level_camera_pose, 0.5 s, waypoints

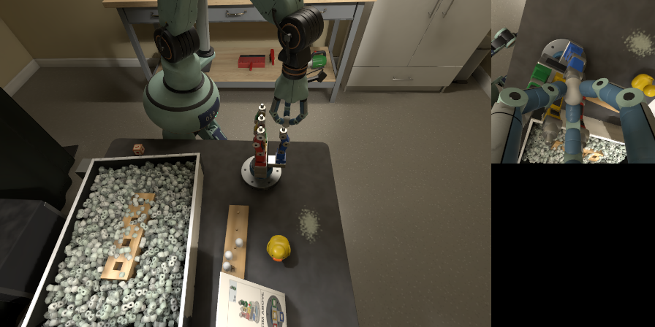R 96 511 532, -3 100 -1, -11 -1 -99, 17, tips 0 -16 146, 15 8 146, -14 8 146. Base. Camera 802, -4 81 59, 100 5 0
R524628383497600499489499401017t500500500i500500500m500500500 B500500500

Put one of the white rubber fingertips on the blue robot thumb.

R523631382497600499489499401002t500506497i492495496m508496496
